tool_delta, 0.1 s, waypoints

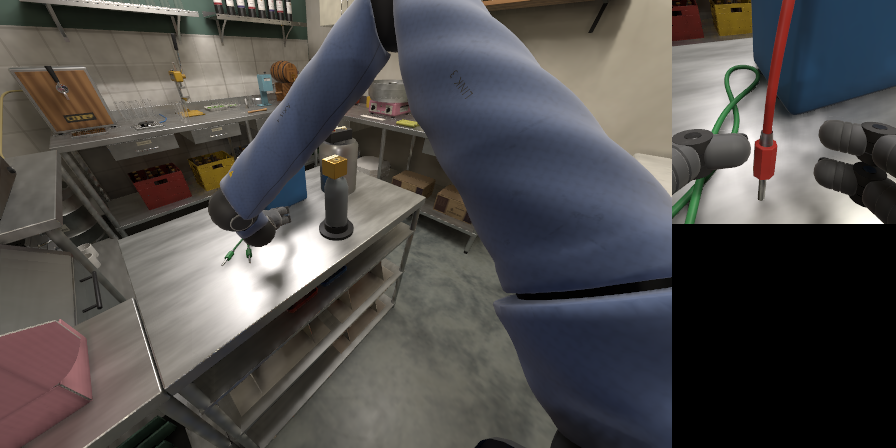R -248 445 630, -26 46 85, 95 -3 30, 45, tips 0 -35 159, 15 33 160, -15 33 160. Base. Camera 1342, 0 60 80, 100 0 0

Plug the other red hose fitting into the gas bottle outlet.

R499499499501499500499t500500500i500500500m500500500 B500500500
